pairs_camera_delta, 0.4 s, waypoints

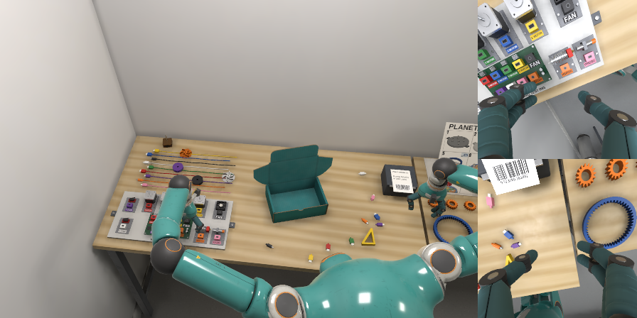R 676 185 1499, 4 66 75, 95 20 -23, 61, tips 0 -39 146, 12 38 147, -12 38 147. L -181 240 1493, 4 66 75, 81 42 -41, 64, tips 0 41 146, 12 -40 147, -12 -40 147. Base. Camera 1406, -3 -65 -76

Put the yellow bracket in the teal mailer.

R: position x=+0 y=+0 z=+0 grip=+1 thumb thumb_x=+0 thumb_y=+0 thumb_z=+0 index index_x=+0 index_y=+0 index_z=+0 middle middle_x=+0 middle_y=+0 middle_z=+0 | L: position x=+0 y=+0 z=+0 grip=+1 thumb thumb_x=+0 thumb_y=+0 thumb_z=+0 index index_x=+0 index_y=+0 index_z=+0 middle middle_x=+0 middle_y=+0 middle_z=+0 | base forward=+3 left=+6 turn_left=-0.5
